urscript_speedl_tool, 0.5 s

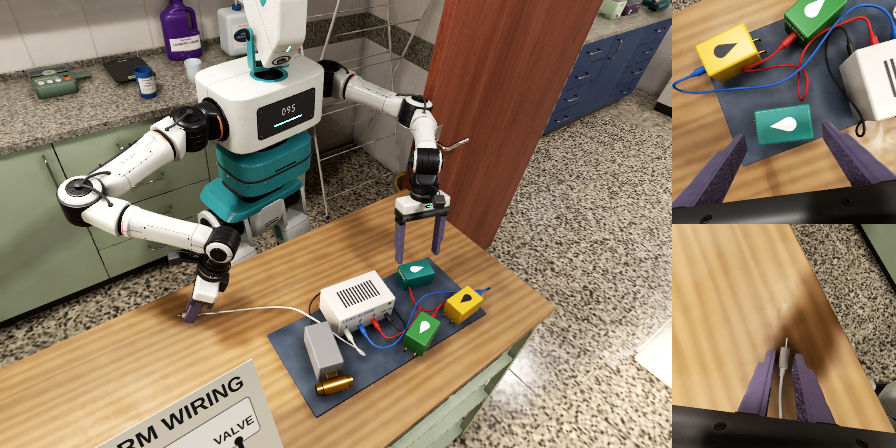R -284 903 624, -39 92 -3, -8 0 100, 23. L 278 819 781, 8 97 -23, -94 0 -35, 99. Base. Camera 919, 5 68 73, 100 -8 0

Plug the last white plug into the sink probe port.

speedl(in_tool([0.000, 0.000, 0.000, 0.00, 0.00, 0.00]), a=5) # right
rq_move(255) # right
speedl(in_tool([-0.001, 0.000, -0.001, 0.00, 0.00, 0.00]), a=5) # left
rq_move(218) # left
set_base([0.000, 0.000, 0.000])
